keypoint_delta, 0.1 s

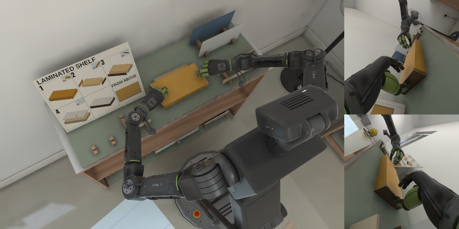R 211 1153 696, -65 72 23, -74 -52 -43, 31, tips 16 25 123, 23 71 124, 6 72 123, -10 40 64, -21 39 58. L -5 1159 570, 11 72 69, -73 52 -43, 41, tips 19 -25 123, 24 -81 125, 6 -81 125, -10 -40 66, -21 -39 60. Base. Camera 1222, 5 93 37, 100 -5 0

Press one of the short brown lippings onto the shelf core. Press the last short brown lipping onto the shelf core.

R517465506478483492524515521t503531489i499483496m500484495r500500497l501500498 L492468492505495504493504496t501492498i500500500m500500500r500500500l501500500 B500500500
